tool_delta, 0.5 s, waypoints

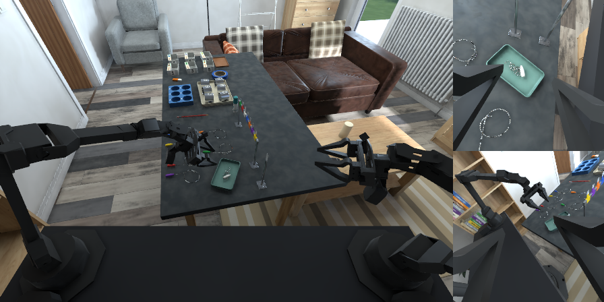R 235 386 350, -89 29 35, 41 22 88, 66. L -50 563 514, 67 74 9, 16 -3 -99, 66. Camera 708, 0 72 69, 100 0 0

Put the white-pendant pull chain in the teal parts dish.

L501501496500502498500
